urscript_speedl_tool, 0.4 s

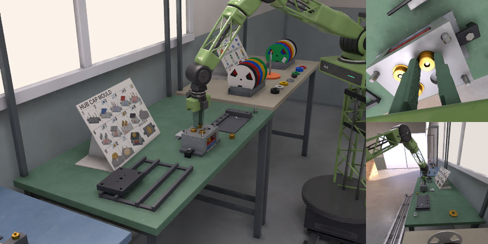R 58 702 1706, 0 100 1, 70 0 72, 23. Base. Camera 788, -1 37 93, 100 2 0

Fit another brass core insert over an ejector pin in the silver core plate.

speedl(in_tool([0.000, 0.000, 0.010, 0.00, 0.00, 0.00]), a=5)
rq_move(230)
set_base([0.000, 0.000, 0.000])
